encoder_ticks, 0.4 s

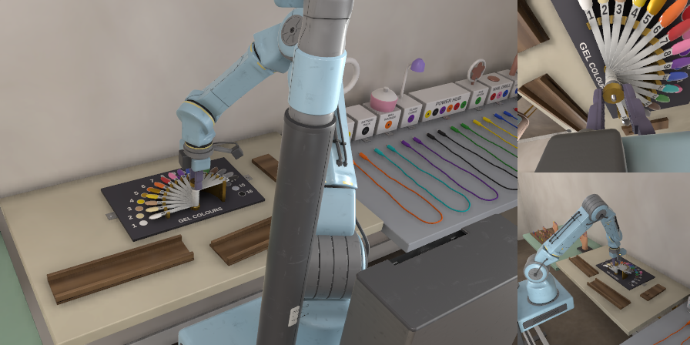R joints 29 44 40 112 -55 47 -58, 536 -7 890, 0 0 -100, 99 -13 0, 25. Torso joints 525. Base. Camera -444 513 1679, 68 -48 -56, -53 -84 8
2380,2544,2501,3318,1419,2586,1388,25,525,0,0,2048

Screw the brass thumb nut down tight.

2288,2516,2386,3300,1549,2544,1899,0,524,0,0,2048
